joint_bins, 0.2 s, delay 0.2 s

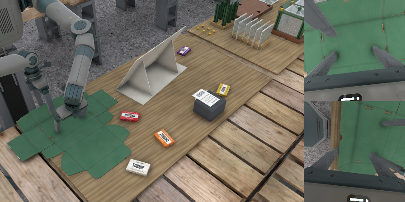R joints 90 20 -105 118 -108 79 11, 518 -26 67, 19 0 -98, 98 0 19, 110. L joints 84 5 -105 55 110 -88 48, 634 20 18, -37 0 -93, 0 100 0, 128. Torso joints 756. Base. Camera 1599 -425 1083, -51 53 -68, 71 71 2

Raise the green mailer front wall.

121 125 121 135 109 133 141 217 128 128 128 128 128 128 128 255 128 128 128 128
